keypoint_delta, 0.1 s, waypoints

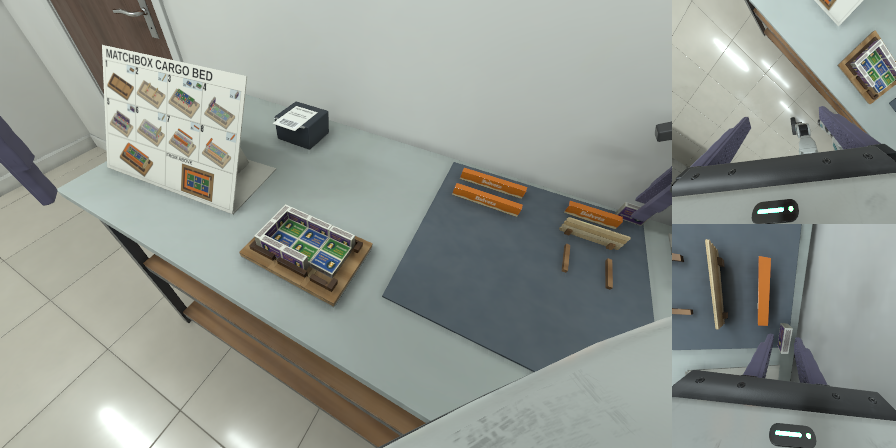R 669 474 476, 13 97 20, 54 -24 81, 38. L -380 223 223, 0 100 0, 93 0 38, 128. Base. Head -22 48. Camera 529, 0 74 67, 100 0 0

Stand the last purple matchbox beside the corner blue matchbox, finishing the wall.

R500510500500500500500500500 L501500500 B500500500 E499500
